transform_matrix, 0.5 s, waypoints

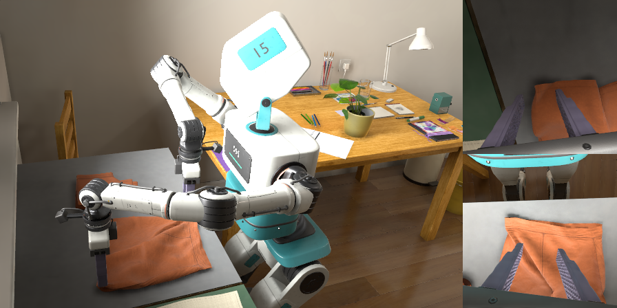R 302 11 908, 0 1 -100, 19 98 1, 60. L 589 161 841, 0 0 -100, -10 -100 0, 56. Base. Camera 670 1104 1739, -36 -80 -49, -92 37 8
right matrix: -0.983 0.186 0.002 0.302 0.186 0.983 0.005 0.011 -0.001 0.005 -1.000 0.908; gripper: 0.060
left matrix: 0.995 -0.096 -0.002 0.589 -0.096 -0.995 0.001 0.161 -0.002 -0.001 -1.000 0.841; gripper: 0.056
base: 0.000 0.000 0.000

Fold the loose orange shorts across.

right matrix: -0.994 0.110 0.001 0.301 0.110 0.994 0.004 0.092 -0.001 0.005 -1.000 0.874; gripper: 0.047
left matrix: 0.995 -0.096 -0.002 0.589 -0.096 -0.995 0.001 0.162 -0.002 -0.001 -1.000 0.841
